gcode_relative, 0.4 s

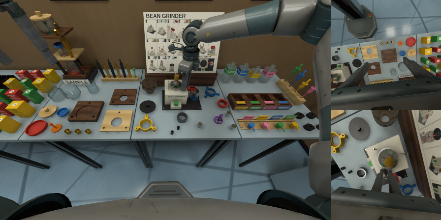R 623 -111 110, 0 0 -100, 86 -50 0, 18. L 478 408 352, 0 0 -100, 0 100 0, 128. Base. Camera 130 1 544, 61 -1 -79, -1 -100 0

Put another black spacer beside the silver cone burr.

T1 G91 G1 X0.2 Y-0.1 Z7.3 A0.0 B0.0 C0.0 S28.5
